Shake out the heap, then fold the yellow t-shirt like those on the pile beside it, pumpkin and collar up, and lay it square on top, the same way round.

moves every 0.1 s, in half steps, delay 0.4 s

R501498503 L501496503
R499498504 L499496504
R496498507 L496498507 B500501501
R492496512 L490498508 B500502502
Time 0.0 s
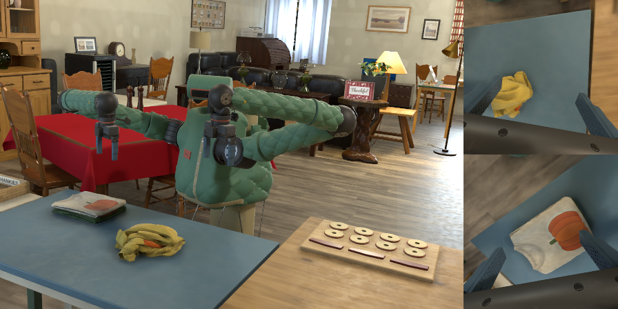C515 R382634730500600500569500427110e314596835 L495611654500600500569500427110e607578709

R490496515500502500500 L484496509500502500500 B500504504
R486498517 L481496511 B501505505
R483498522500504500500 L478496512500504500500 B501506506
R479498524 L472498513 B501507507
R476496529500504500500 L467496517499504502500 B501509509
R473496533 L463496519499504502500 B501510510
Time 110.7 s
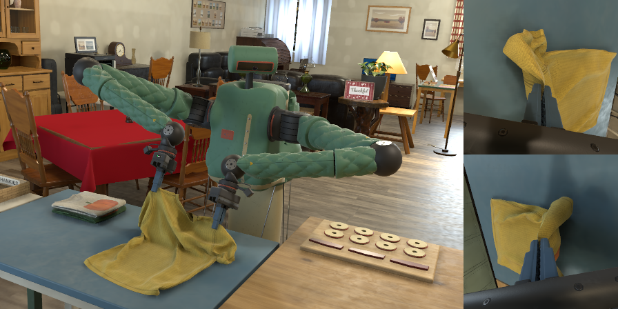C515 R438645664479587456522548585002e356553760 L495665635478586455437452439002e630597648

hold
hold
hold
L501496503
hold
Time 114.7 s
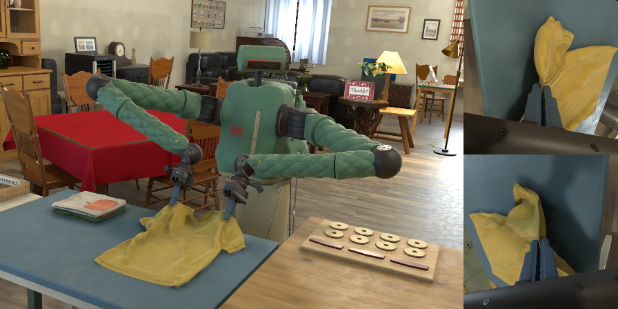C515 R453669696474580446527559576002e366571774 L506670670474580446453441435002e640606670

hold
hold
hold
hold
hold
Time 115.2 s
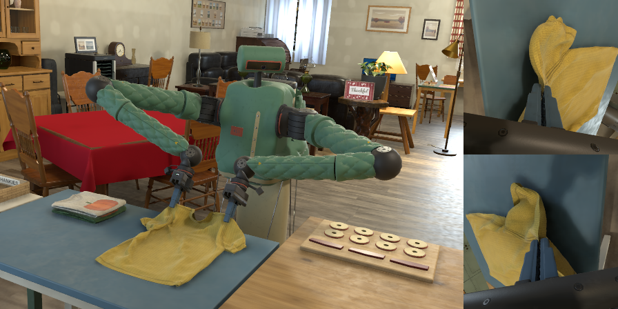C515 R453670695475581447527559576002e365571774 L506671669474581447453441434002e641605670

hold
hold
hold
hold
L499498502
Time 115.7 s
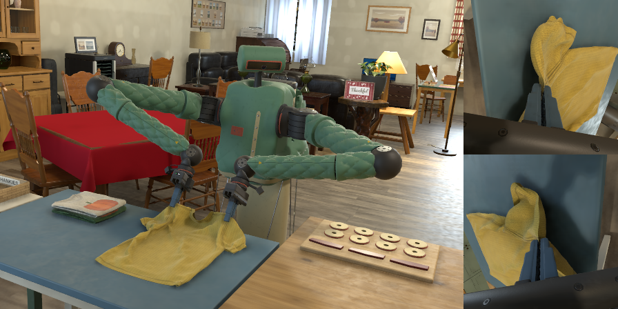C515 R453670694475581447527559577002e365571774 L506671669474581447452442434002e641605670

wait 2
R496500507 L501500506499498502500
R492502512497502501500 L502502508498498503500
R486508522493504500500 L504508515496496507500
R480514530490504501500 L507514522492494509500
R481518535487504501500 L510518528491492511500
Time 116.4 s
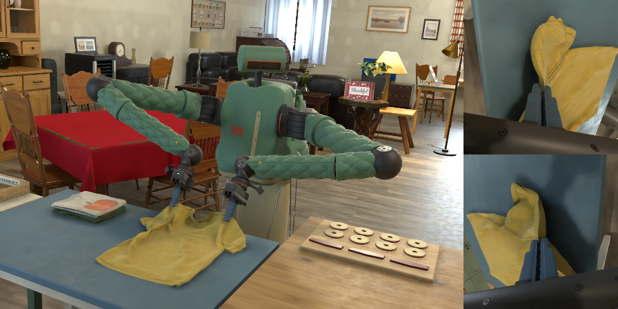C515 R453670695475581447527559576002e365571774 L506671669474581447453441434002e641606670

R486518536486504503500 L510518528491492511500
R494522534486506503500 L511520527491492511500
R502522533486506503500e497538493 L511520527491494511500
R507524533486504503500e499538490 L513520528491496511500
R508522532486502503500e503534488 L512518525492496509500
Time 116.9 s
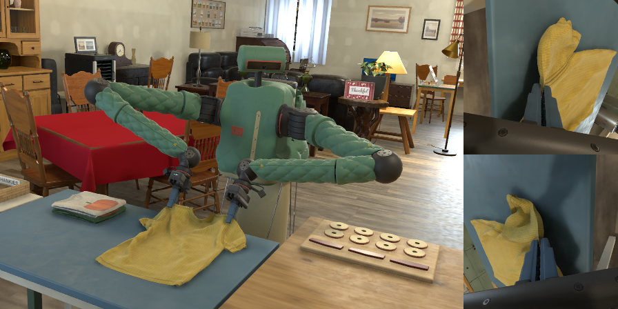C515 R449673701472577442529564571002e361577779 L508675673471576441460435435002e642612671

R507518526489502502500e502530489 L507512522493498507500
R507512519492502502500 L505508518495498504500
R503506509 L503502509496498502500
R501502506
hold
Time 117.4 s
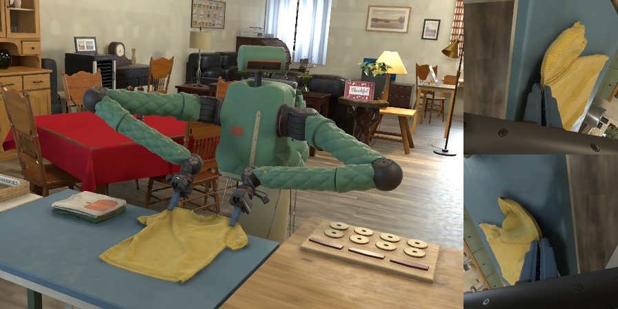C515 R450680709468569434529573562002e361586777 L511680679468569435469427439002e644619673

hold
hold
R498494499500500500512 L498494499500500500511
R497492498500500500526 L497492498500500500525
R495490497 L496490495
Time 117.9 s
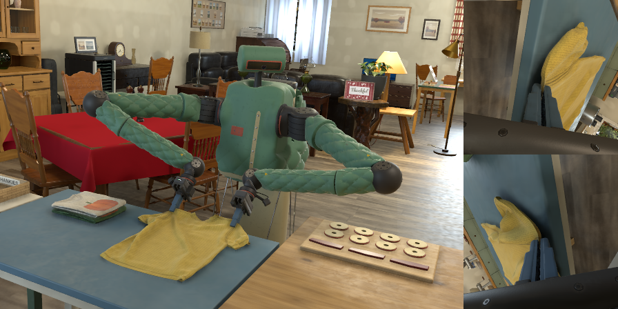C515 R451681710468567433529574560002e361587776 L512681681468567433471426440002e644620673

R497492498 L495490497
R498492499 L498492499
R500496500
hold
R501498503
R502498508504500498500 L501498506504500498500
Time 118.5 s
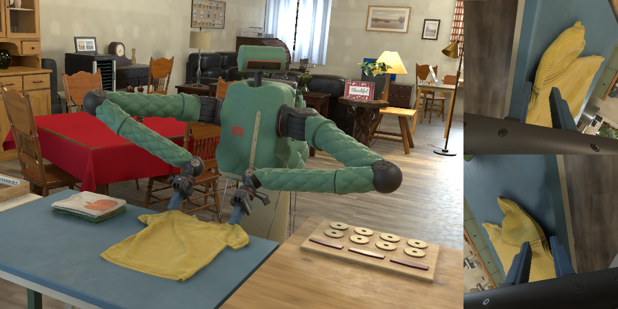C515 R450680709468567433529574560028e361586777 L511680680467567433471426440027e644619673

R504496515508500496500 L504496512508500496500
R509492523517500492500 L507492522514500493500e498484496
R513486531525500488500 L510488528521500490500e499474494
R512476529529500486500 L513482528525500488500
R509466526532500485500 L511476524525500488500
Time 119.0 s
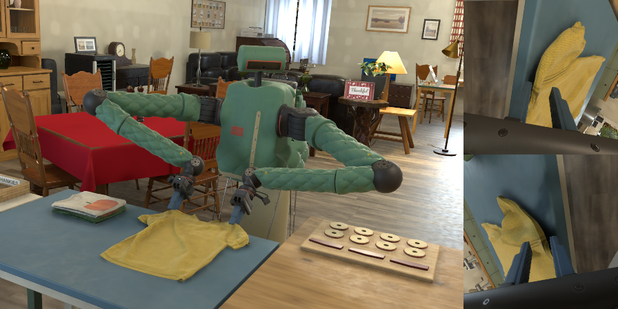C515 R451680710468569435530572562028e360586778 L512680680468569435470428438027e644619673

R506448516532500485500 L507466519525500488500
R505432511532500485504e495436533 L504458512526500486503
R501422506527500484500e497436537 L503444509528500487500
R494420501523500484508 L500432507527500489507
R482420495519500486500 L497424505525500488500
